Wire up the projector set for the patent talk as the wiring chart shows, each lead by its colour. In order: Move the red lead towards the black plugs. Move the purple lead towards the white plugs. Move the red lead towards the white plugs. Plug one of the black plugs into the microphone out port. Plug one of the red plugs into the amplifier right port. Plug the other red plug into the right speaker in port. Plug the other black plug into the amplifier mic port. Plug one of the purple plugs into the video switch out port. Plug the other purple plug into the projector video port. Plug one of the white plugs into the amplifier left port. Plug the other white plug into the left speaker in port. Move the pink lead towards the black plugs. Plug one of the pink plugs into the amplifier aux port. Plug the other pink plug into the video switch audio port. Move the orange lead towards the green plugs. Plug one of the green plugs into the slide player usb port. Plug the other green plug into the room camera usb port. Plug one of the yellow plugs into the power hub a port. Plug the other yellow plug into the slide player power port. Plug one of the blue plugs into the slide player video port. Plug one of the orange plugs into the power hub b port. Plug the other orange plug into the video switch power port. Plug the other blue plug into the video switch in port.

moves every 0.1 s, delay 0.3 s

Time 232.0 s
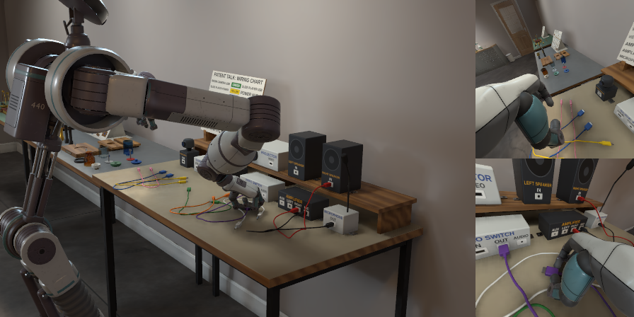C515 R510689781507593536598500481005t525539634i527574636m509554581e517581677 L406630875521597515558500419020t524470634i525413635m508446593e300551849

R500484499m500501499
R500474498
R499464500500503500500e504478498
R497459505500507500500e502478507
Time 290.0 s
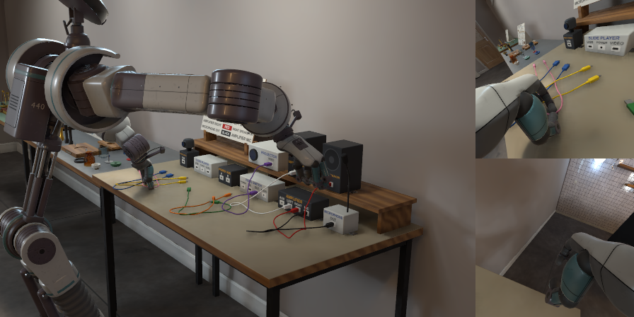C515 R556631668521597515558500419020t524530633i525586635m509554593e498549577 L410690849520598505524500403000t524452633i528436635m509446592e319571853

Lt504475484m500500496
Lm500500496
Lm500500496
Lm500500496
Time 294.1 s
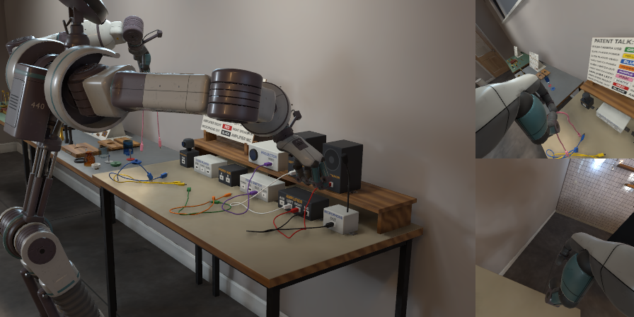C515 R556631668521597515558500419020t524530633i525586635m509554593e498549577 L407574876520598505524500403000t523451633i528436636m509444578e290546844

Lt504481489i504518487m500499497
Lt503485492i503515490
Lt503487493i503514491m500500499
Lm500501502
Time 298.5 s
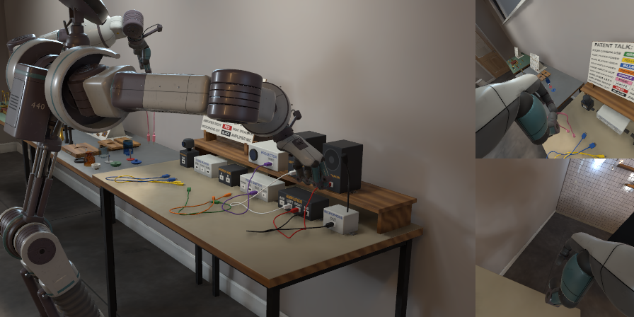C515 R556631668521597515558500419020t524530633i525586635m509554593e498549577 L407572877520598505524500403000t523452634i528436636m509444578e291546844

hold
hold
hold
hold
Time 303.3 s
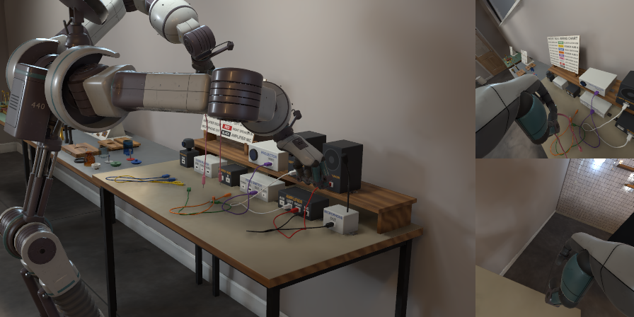C515 R556631668521597515558500419020t524530633i525586635m509554593e498548577 L481585767520598505522500402000t523451633i528436636m509444578e408492812

L503558482
L504558479t505476485i505523482
L504559475500501500500t505477485
L505558470t505475484i505524481
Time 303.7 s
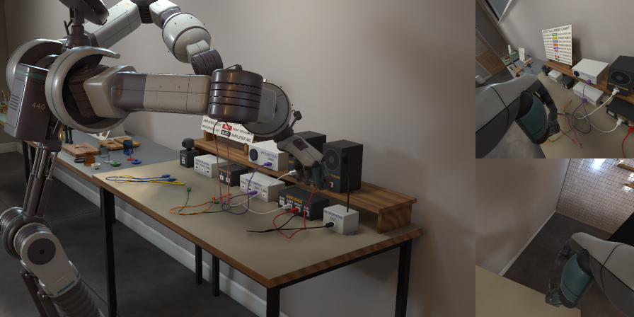C515 R556631668520597515558500419020t524530633i525586635m509554593e498549577 L486605757520598504520500402000t523451633i528436636m509444578e423505807

L507555467500502500500t505477485i505522482e535536471
L507552466t506474483i506525480e532543474
L507548466t506473482i506526479e526565486
L506548465500501499500e520588497
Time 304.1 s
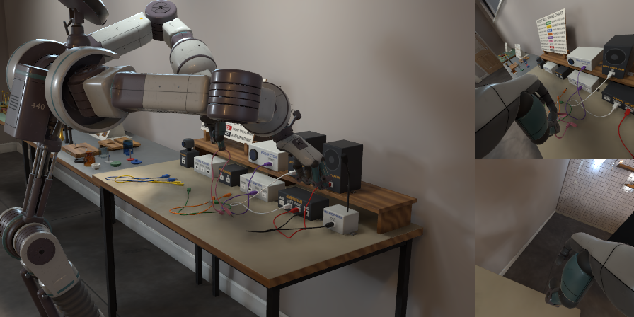C515 R556631668521597515558500419020t524530633i525586635m509554593e498549577 L488628746520598504519500402000t523451633i528436636m509444578e437520798

L507546465e513598497
L507547464500501499500e508600491
L508545461500501499500e502599484
L508544457e497598475
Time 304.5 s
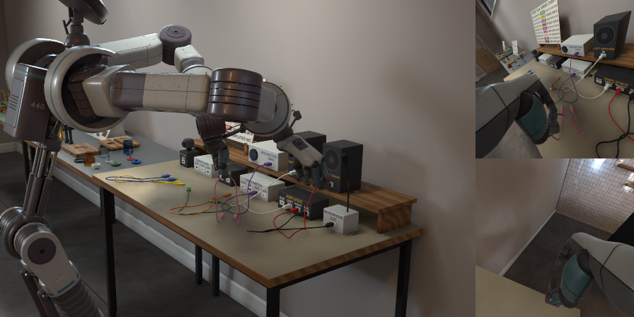C515 R556631668521597515558500419020t524530633i525586635m509554593e498548577 L491647732520598504517501401000t523451633i528436636m509444578e446551794

L509542455500501499500e495588466
L509542453500502499500e497569458
L509541452e500552453
L510538453e499542452
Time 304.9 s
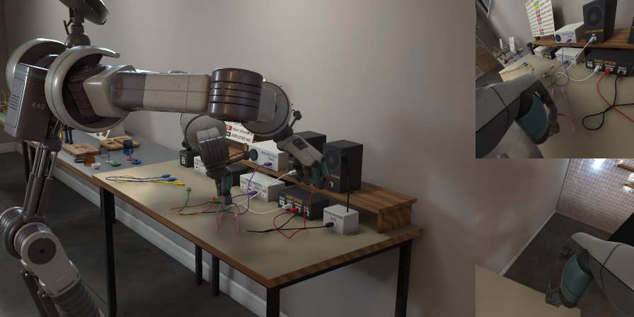C515 R556631668521597515558500419020t524530633i525586635m509554593e498548577 L494665716520598504516500401000t523451633i528436636m509444578e446589784

L509533458e497537457
L507527467500501499500e495530465
L505518478e495520477
L503511488e496512487
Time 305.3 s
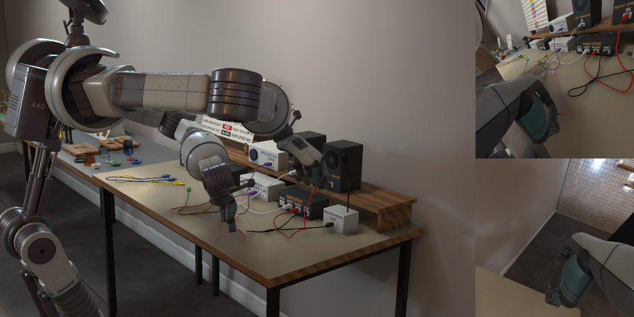C515 R556631668521597515558500419020t524530633i525586635m509554593e498549577 L498681697520598504515501401000t523451633i528436636m509444578e446608765

L501504494
L500502499t505476485i505523482m500500499
Lt504480488i504520486m500499498
Lt503484491i503516489m500499497
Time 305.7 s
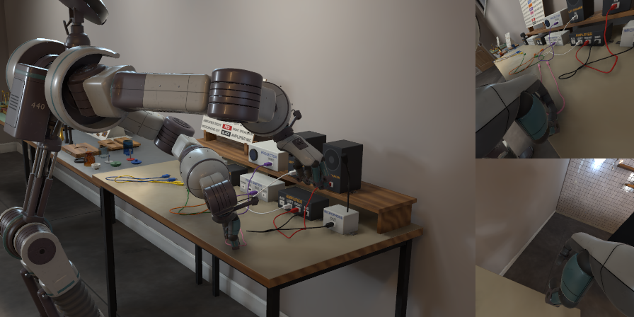C515 R556630668521597515558500419020t524530633i525586635m509554593e498549577 L499688689520598504514501401000t523451633i528436636m509444578e444614757

L500500500t503487493i503514491m500500499
Lt502491494i501509493m500501502
Lt501504498i499494497m500503508
Lt501515500i498481499m500504511
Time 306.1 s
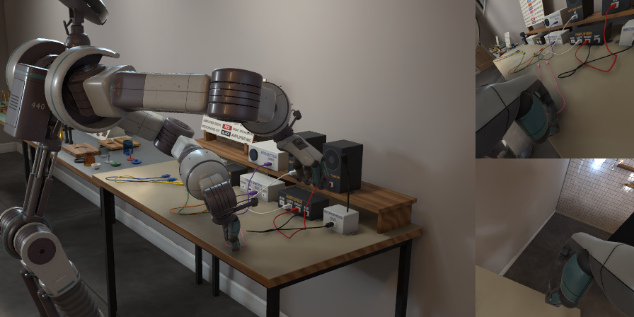C515 R556631668521597515558500419020t524530633i525586635m509554593e498549577 L499688689520598503514500401000t523451634i528436636m509443576e444614757

Lt502519502i498478500m499501509
Li498482501m499500508
Lt500507500i499493500m500499507
Lm500499505
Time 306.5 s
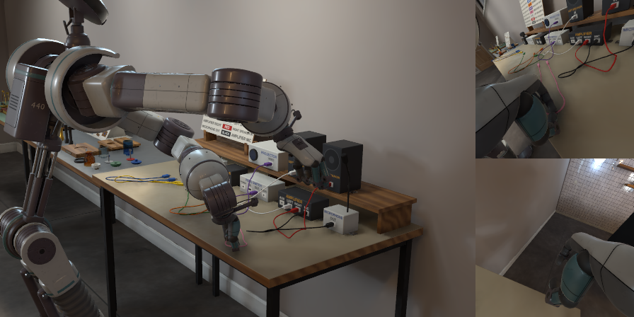C515 R556631668521597515558500419020t524530633i525586635m509554593e498549577 L499688689521598503514500401003t524460633i527425634m509447585e444614757

hold
hold
hold
hold
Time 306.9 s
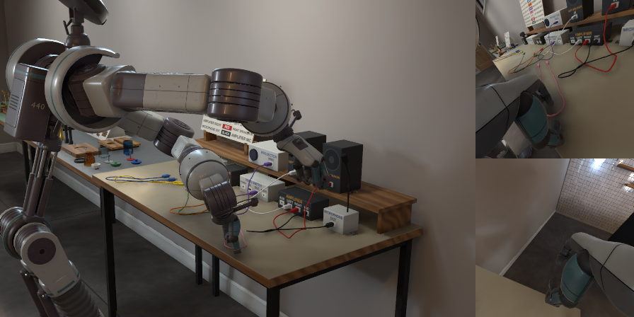C515 R556631668521597515558500419020t524530633i525586635m509554593e498549577 L499688689521598503514500401021t524470633i525413635m508446593e444614757

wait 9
L500497500
L500493500e503492502
L500484500e508482504
L500475500e513471505
L500469500e515466506
L501467500e514465505
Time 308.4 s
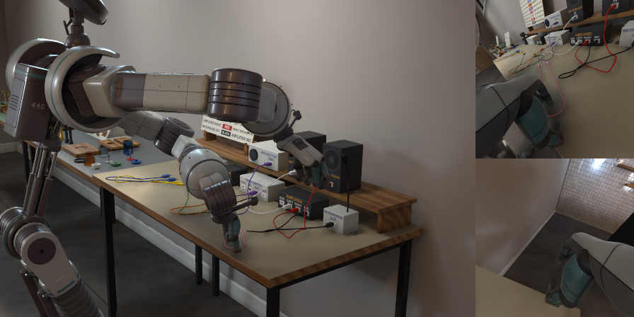C515 R556631668521597515558500419020t524530633i525586635m509554593e498548577 L499686689521598503514500401021t524470633i525413635m508445593e446610758

L501473500e511472504
L500481499e507480502
L499491499
hold
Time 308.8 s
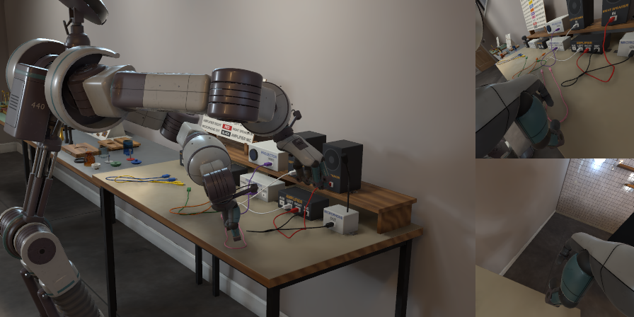C515 R556631668521597515558500419020t524530633i525586635m509554593e498549577 L499674689521598503514500401021t524470633i525413635m508445593e451597760

L500500500
hold
hold
L500499503500498499500t500497500i500502500
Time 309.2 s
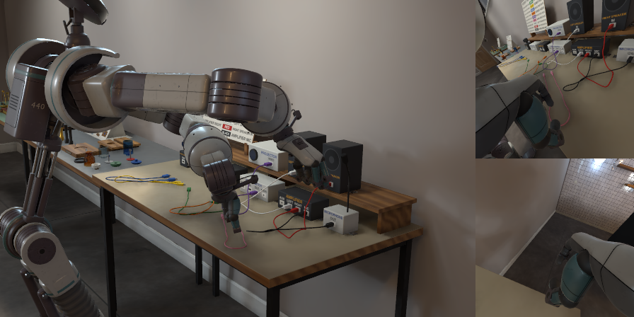C515 R556631668521597515558500419020t524530633i525586635m509554593e498549577 L499671689521598503514500401021t524470633i525413635m508445593e452595760

L501498507500495499500t500495500i500506500e501494503
L501497514500488499500i500505500e503488505
L502495521500483499500i500505500e503485506
L501494528501477498500i500505500e502485510
L502493532501473498500t500499500e502484512
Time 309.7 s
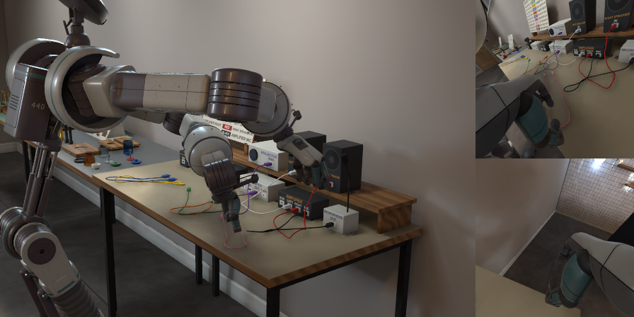C515 R556631668521597515558500419020t524530633i525586635m509554593e498548577 L499670691521598504519500402016t524467633i526417635m508445593e452593761

L502493535502470498500t500498500i500503500e501485513
L503492536502470498500t500497500i500501500e500488514
L503491536502470498500t500496500e498489515
L503494535502470499500t501497498i501505498m500500499e497493516
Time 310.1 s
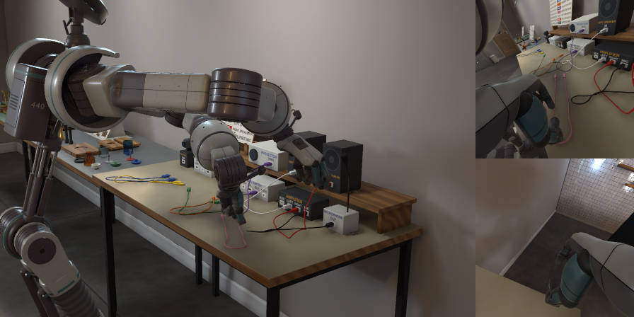C515 R556631668521597515558500419020t524530633i525586635m509554593e498549577 L500668702522597512549500413011t524465633i526422635m508445593e453587766

L503498536503470499500t500501500i500501500m500501500e496499515
L503504535503471499500t500500499m500500501e494506515
L503509536503471499500t500499501i500498501m500500501e492511515
L504511535503471499500
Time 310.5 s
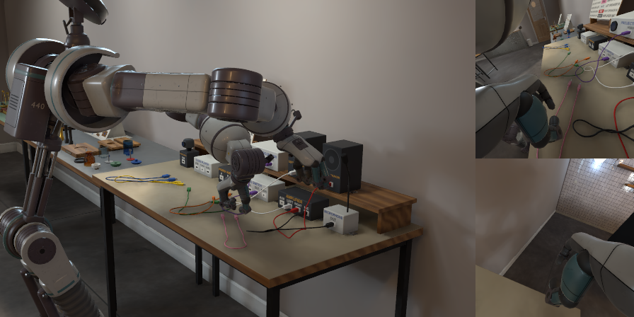C515 R556631668521597515558500419020t524530633i525586635m509554593e498549577 L501665717517596523581500441006t524461633i527425634m508446592e452584772

L503513535503470500500i500499500
L504513535503471500500
L504514536503471500500
L503516535503473500500
